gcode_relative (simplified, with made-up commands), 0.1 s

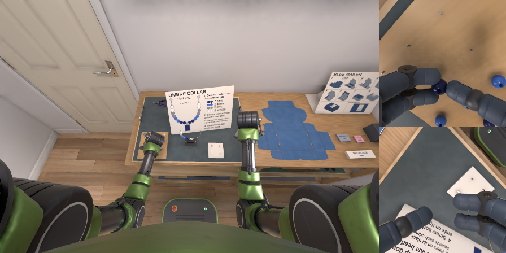R 480 -273 1028, -1 0 -100, -74 67 0, 20, tips 0 -19 129, 12 18 131, -12 18 131. L 483 226 835, 0 0 -100, 75 67 0, 5, tips 0 11 128, 12 -11 130, -12 -10 130. Base. Camera 100 1 1769, 50 1 -87, 1 -100 0

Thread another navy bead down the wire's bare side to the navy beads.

T1 G91 G1 X0.0 Y0.0 Z0.0 A0.0 B0.0 C0.0 S20.3
T2 G91 G1 X1.6 Y-6.2 Z17.5 A0.0 B0.0 C0.0 S0.0
